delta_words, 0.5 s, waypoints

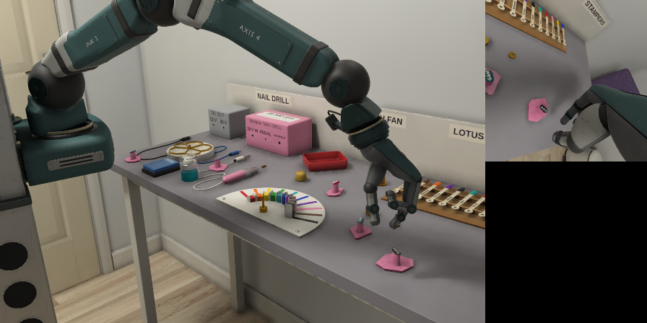R 221 370 714, -22 95 -22, 98 21 -4, 7, tips 15 31 124, 15 62 125, 6 44 74. Base. Camera 1273, -2 34 94, 100 5 0

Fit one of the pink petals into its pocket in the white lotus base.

R right 33 down 44 away 20 tipnear 2 ccw 8 tipleft 3 open 3t500498501i499502500m500500500
